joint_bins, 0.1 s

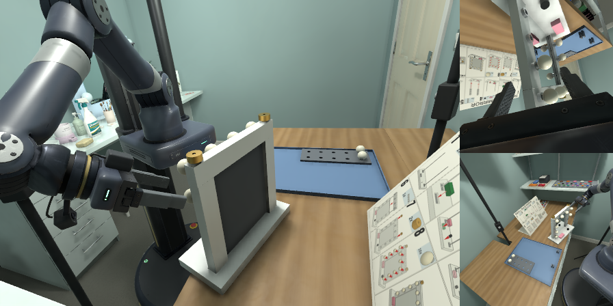R joints 48 60 58 45 96 46, 506 -254 230, 24 79 -56, -97 25 -6, 79. Torso joints 580. Base. Camera 843 -413 454, -66 62 -43, 72 68 -12

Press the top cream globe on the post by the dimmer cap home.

124 134 113 120 138 128 183 128 128 128 128
